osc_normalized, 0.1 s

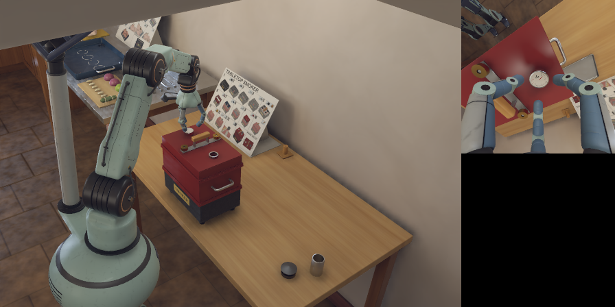R 451 317 330, 0 0 -100, 87 49 0, 54, tips 0 -35 147, 31 18 147, -30 18 147. Base. Camera -354 -1032 1301, 49 65 -58, 81 -59 2

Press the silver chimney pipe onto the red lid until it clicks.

[0.016, -0.099, 0.099, 0.002, -0.003, -0.036, 0.24, 0.000, 0.000, 0.000, 0.000, 0.000, 0.000, 0.000, 0.000, 0.000, 0.000, 0.000, 0.000]
